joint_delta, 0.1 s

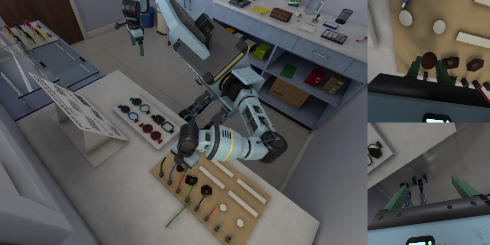R joints 22 132 40 117 134 -86 46, 401 -278 204, 0 0 -100, 0 -100 0, 110. L joints 137 71 -90 108 -89 95 -127, 504 404 54, 10 4 -99, -28 96 1, 38. Torso joints 251. Base. Camera 702 662 793, -35 -49 -80, -85 52 6

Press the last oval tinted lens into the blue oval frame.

R499500500499500500499500 L514464519497520535584495
